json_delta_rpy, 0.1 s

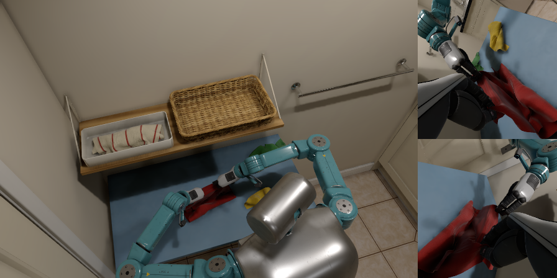R 501 32 119, 43 4 -90, 2 100 5, 0, tips 15 48 121, 21 57 125, 4 56 124. L 488 183 129, 44 4 -90, -9 100 0, 0, tips 16 -42 122, 20 -56 124, 5 -51 123. Base. Camera -146 358 1386, 56 -24 -79, -43 -90 -3

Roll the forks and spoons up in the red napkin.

{"right": {"position": {"x": -6.6, "y": -0.1, "z": 0.1}, "rotation": {"roll": 0.2, "pitch": -0.5, "yaw": 0.0}}, "left": {"position": {"x": -7.6, "y": -1.5, "z": -1.0}, "rotation": {"roll": 0.0, "pitch": 0.0, "yaw": -0.5}}}
